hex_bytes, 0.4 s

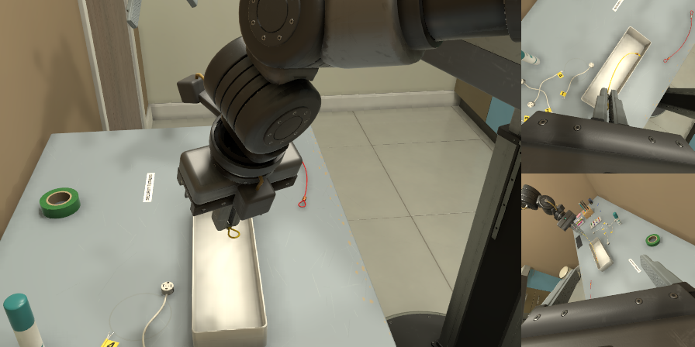R -171 259 905, 0 45 -89, -92 36 18, 110. L -39 365 462, -19 90 39, 89 -1 46, 5. Camera 532, 0 55 83, 100 0 0

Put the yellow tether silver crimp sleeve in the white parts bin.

8008008008008008000006887EDA9D800800800FFF
